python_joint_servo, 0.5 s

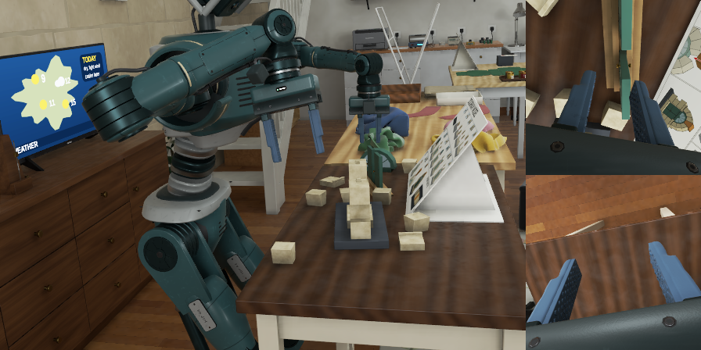R joints 103 89 -77 138 -86 108 -42, 303 -364 289, 19 -19 -96, -98 -1 -19, 66. L joints 89 82 -94 121 87 -86 131, 355 363 152, -1 0 -100, 100 5 -1, 34. Torso joints 414. Base. Camera 522 -1350 522, -27 93 -26, 96 26 -7
right.servo_j([1.790, 1.551, -1.348, 2.408, -1.509, 1.881, -0.739])
right.gripper.move(0.066)
left.servo_j([1.547, 1.439, -1.645, 2.107, 1.525, -1.494, 2.291])
left.gripper.move(0.034)
torso.move(0.414)
base.move(0.000, 0.000, 0.000)

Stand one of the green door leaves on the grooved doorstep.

left.servo_j([1.521, 1.503, -1.639, 2.037, 1.519, -1.475, 2.407])
